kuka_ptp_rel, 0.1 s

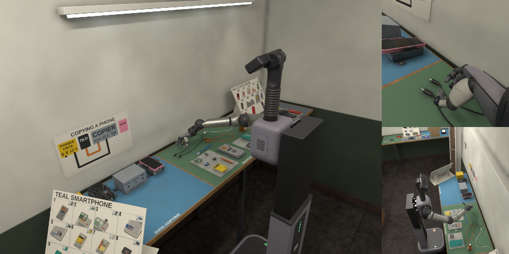R joints 68 20 104 59 85 39 -157, 631 59 56, -16 49 -86, 95 31 0, 11, tips 14 23 90, 15 56 91, 5 36 62, -8 34 55. Torso joints 813. Base. Camera -450 1028 917, 64 -63 -44, -72 -69 -5

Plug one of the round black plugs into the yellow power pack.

PTP_REL {A1 -0.79, A2 -1.06, A3 -0.78, A4 -0.83, A5 -0.96, A6 -1.32, A7 0.91}
GRIP(11.9)
SET_thumb({thumb_x -0.1, thumb_y -2.5, thumb_z 1.6})
SET_index({index_x -0.1, index_y 2.3, index_z 1.7})
SET_middle({middle_x -0.2, middle_y 0.0, middle_z 1.2})
